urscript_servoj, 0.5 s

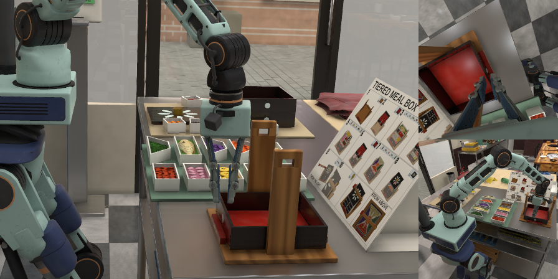R joints 53 49 5 79 -2 51 -129, 420 -447 92, 4 1 -100, -98 17 -3, 15. Torso joints 378. Base. Camera 201 -1730 578, 14 95 -28, 99 -13 5
servoj([0.9206, 0.8584, 0.0790, 1.3862, -0.0318, 0.8854, -2.2489])
rq_move(227)
set_torso([0.378])
set_base([0.000, 0.000, 0.0000])

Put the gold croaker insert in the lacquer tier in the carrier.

servoj([0.7801, 0.6951, -0.0345, 1.6655, 0.1069, 0.7599, -1.7093])
rq_move(235)
set_base([0.000, 0.000, -0.0002])
